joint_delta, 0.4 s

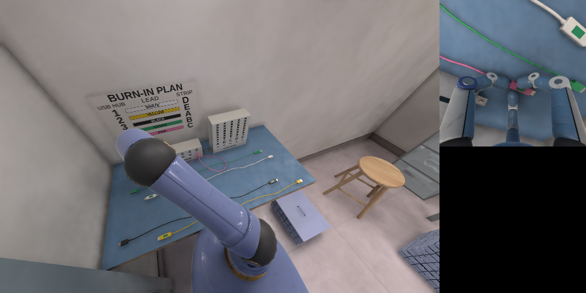R joints -51 42 -29 87 23 57 -74, 502 272 785, -1 0 -100, 1 100 0, 17, tips 0 -16 133, 15 8 133, -15 9 132. Torso joints 394. Base. Camera 14 122 1419, 64 -25 -73, -37 -93 0

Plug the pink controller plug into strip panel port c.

R501497500505499498498483t500504499i494496498m505497498
